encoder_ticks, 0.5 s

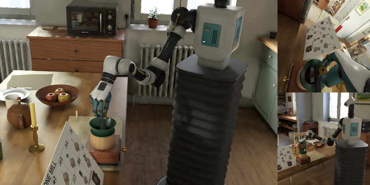R joints 26 10 95 12 -83 -3, 562 -281 242, 1 0 -100, 100 7 1, 25, tips 14 27 124, 24 67 125, 6 68 125, -10 43 56, -22 42 51. Torso joints 458. Base. Camera 1534 464 902, -79 -46 -41, -52 85 4
2341,2160,3130,2183,1101,2017,25,14,27,124,24,67,125,6,68,125,-10,43,56,-22,42,51,458,0,0,2048

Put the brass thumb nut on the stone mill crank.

2353,2048,3076,1853,1098,2338,10,16,43,120,23,58,123,6,61,123,-11,43,56,-22,42,51,458,0,0,2048
